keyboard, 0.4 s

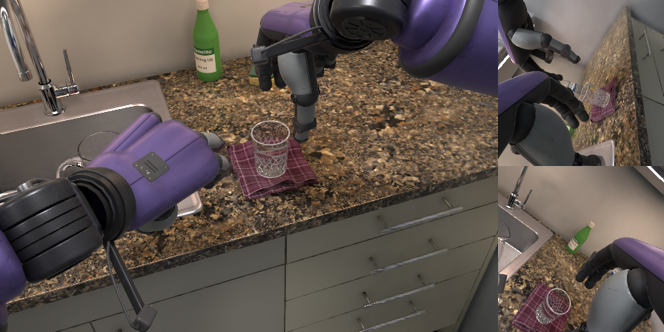R 44 505 718, -5 99 15, -30 -16 94, 110, tips 26 14 218, 41 150 220, 11 150 219, -17 70 115, -38 68 105. L -138 590 583, -13 82 56, -69 32 -64, 73, tips 26 -32 217, 42 -131 219, 11 -132 219, -18 -70 115, -38 -68 104. Camera 713, -3 67 74, 100 4 0

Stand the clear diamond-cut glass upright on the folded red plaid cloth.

esc
